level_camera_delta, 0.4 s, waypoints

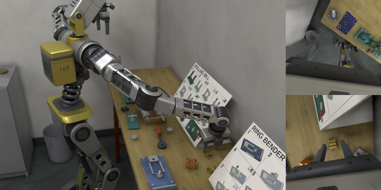R 295 775 990, -5 95 29, 96 -4 28, 47. L -247 472 1778, 0 100 0, 55 0 -83, 110. Base. Camera 815, 0 46 89, 100 -1 0

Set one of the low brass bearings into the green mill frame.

R498522497500501500500 L500500500 B500500500
